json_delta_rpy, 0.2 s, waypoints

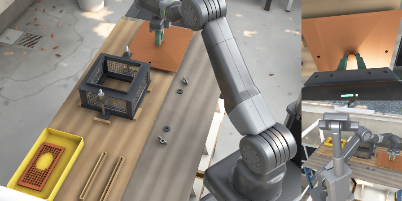R -34 -679 903, 0 0 -100, -79 -61 0, 27. Camera 689 357 1894, -37 -57 -73, -83 55 -1

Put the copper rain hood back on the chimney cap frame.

{"arm": {"position": {"x": 1.8, "y": 0.9, "z": 48.2}, "rotation": {"roll": -0.1, "pitch": 0.0, "yaw": 0.0}, "grip": 0.00}}
